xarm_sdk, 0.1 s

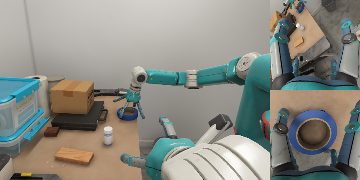R 479 -531 32, 21 -12 -97, -50 -87 0, 126, tips 0 -73 123, 93 0 111, 0 72 123, -93 0 111. L 418 60 240, -1 -81 -59, -100 1 0, 126, tips 0 73 123, 73 0 123, 0 -73 123, -73 0 123. Camera 493 325 480, -5 -93 -36, -100 3 6
right.set_servo_cartesian([478.6, -531.1, 31.8, 179.9, -14.4, -29.7])
right.set_gripper_position(850)
right.move_thumb(0.0, -72.6, 123.2)
right.move_index(93.1, 0.0, 111.3)
right.move_middle(0.0, 72.4, 123.3)
right.move_ring(-93.3, 0.0, 111.1)
left.set_servo_cartesian([417.6, 60.0, 240.3, 179.9, -54.1, -90.3])
left.set_gripper_position(850)
left.move_thumb(0.0, 72.7, 123.1)
left.move_index(72.8, 0.0, 123.1)
left.move_middle(0.0, -72.8, 123.1)
left.move_ring(-72.8, 0.0, 123.1)

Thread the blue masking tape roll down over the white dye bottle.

right.set_servo_cartesian([479.3, -531.1, 28.4, 179.9, -14.2, -30.2])
right.move_thumb(0.0, -72.5, 123.2)
right.move_index(96.1, 0.0, 108.4)
right.move_ring(-96.2, 0.0, 108.3)
left.set_servo_cartesian([417.5, 60.0, 240.3, 179.9, -54.1, -90.3])
